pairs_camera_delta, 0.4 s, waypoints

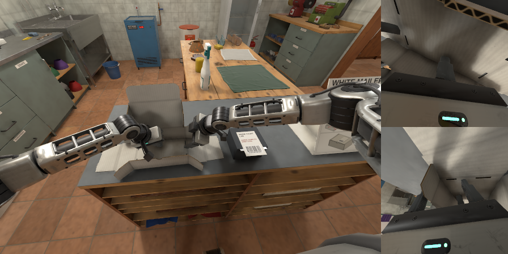R -10 42 609, -52 33 78, -7 90 -43, 79. L -135 74 608, 26 35 90, -94 30 16, 0. Base. Head -10 46. Camera 504, 0 -70 -72

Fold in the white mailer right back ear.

R: position x=-3 y=+26 z=+18 rotation rx=-1.5 ry=+0.1 rz=-0.6 grip=-4 | L: position x=+0 y=+9 z=+9 rotation rx=-0.4 ry=-0.4 rz=+0.0 grip=+3 | base forward=+0 left=+0 turn_left=+0.0
